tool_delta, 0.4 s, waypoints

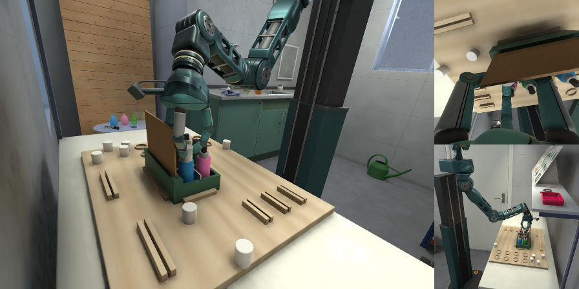R -55 166 405, 1 100 3, 12 -3 99, 21, tips 0 -18 151, 16 9 151, -17 10 151. Base. Camera 1158, 3 35 94, 100 -8 0

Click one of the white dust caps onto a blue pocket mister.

R500501498500501500486t500522487i469483478m531483479 B500500500
